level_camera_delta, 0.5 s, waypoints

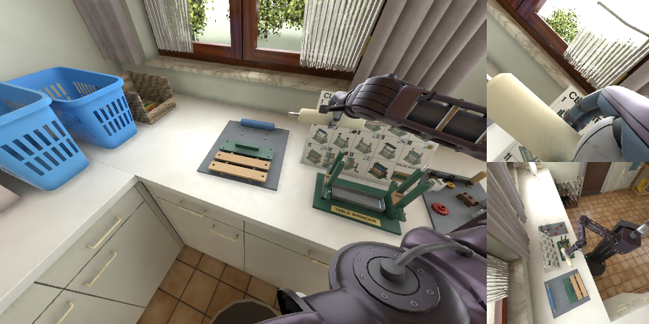R 259 286 456, 6 94 33, 19 -34 92, 36, tips 13 14 105, 20 62 105, 6 62 106, -8 36 47, -18 35 43. Base. Head -28 46. Camera 564, 0 72 69, 100 0 0

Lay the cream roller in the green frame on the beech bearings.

R497498498500500500485t501528492i498488497m499487496r500500500l500500500 B419484407
